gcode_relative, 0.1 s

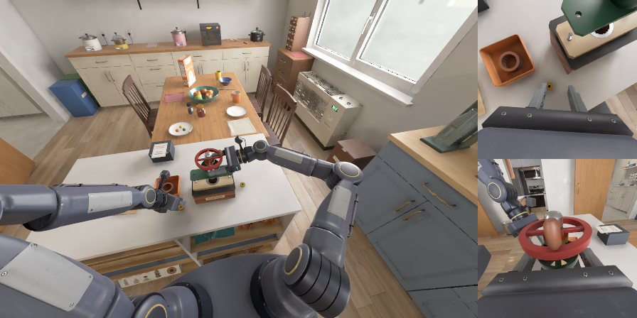R 509 4 206, 3 98 -21, 100 -3 0, 79. L 427 162 106, 38 -25 -89, -54 -84 0, 42. Base. Camera 51 -17 721, 66 -15 -73, -22 -98 0

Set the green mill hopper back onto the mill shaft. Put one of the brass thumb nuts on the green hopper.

T1 G91 G1 X-0.7 Y0.9 Z-5.6 A0.0 B0.0 C0.0 S60.4
T2 G91 G1 X-4.0 Y9.1 Z-5.4 A-0.9 B-1.6 C0.1 S41.7
